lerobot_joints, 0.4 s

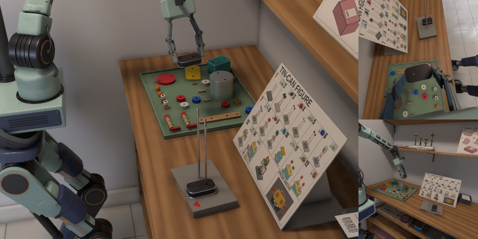R joints -62 33 -66 102 5 57 76, 510 -12 251, 10 -42 -90, -97 -22 -1, 77. Torso joints 344. Base. Camera 222 -1551 1012, 14 83 -54, 98 -18 -4
{"j1.pos": -62.3, "j2.pos": 32.5, "j3.pos": -65.8, "j4.pos": 102.3, "j5.pos": 5.0, "j6.pos": 57.4, "j7.pos": 76.4, "grip.pos": 56, "t1.pos": 344.4, "forward.pos": 0.0, "left.pos": 0.0, "turn_left.pos": 0.0}

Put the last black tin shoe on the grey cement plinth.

{"j1.pos": -56.8, "j2.pos": 25.9, "j3.pos": -70.3, "j4.pos": 103.5, "j5.pos": 0.3, "j6.pos": 57.4, "j7.pos": 69.4, "grip.pos": 49, "t1.pos": 344.4, "forward.pos": -0.1, "left.pos": 0.1, "turn_left.pos": 0.0}
